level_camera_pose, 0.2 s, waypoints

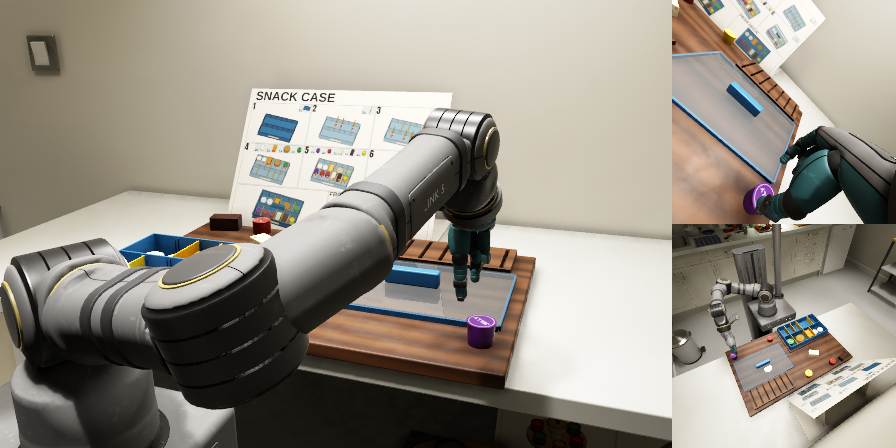R 154 309 713, 0 100 0, 47 1 89, 29, tips 13 10 105, 13 68 106, 5 37 62. Base. Camera 406, -1 31 95, 100 2 0
R538577428500600500547501589029t500500500i500500500m500500500 B500500500

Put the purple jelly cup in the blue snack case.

R543583426500600500537500593030m501499500
